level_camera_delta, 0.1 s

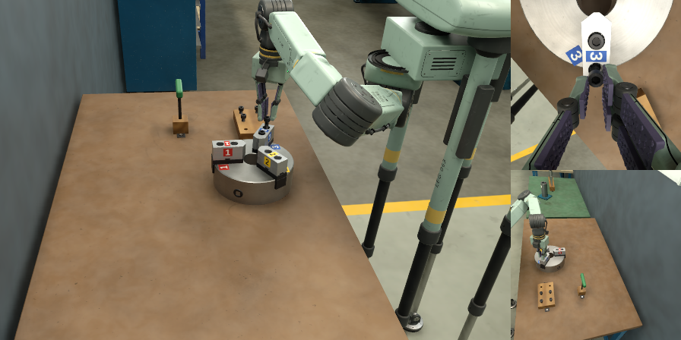R 62 568 1117, 0 100 0, -94 0 35, 14. Base. Camera 1544, 3 55 83, 100 -5 0

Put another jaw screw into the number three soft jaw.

R500513500500500500496 B500500500
